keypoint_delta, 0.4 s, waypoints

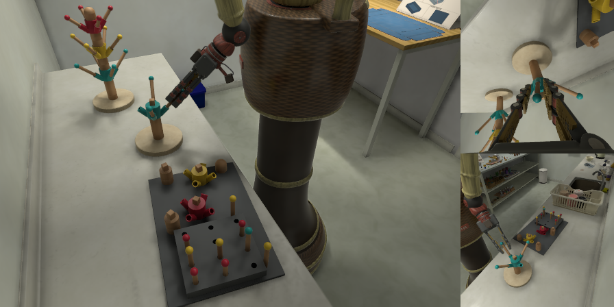R -176 523 893, -69 72 -9, -9 -21 -97, 29. Base. Camera 697, 0 65 76, 100 1 0

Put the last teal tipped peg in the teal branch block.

R536456502501500496503499496 B500500500
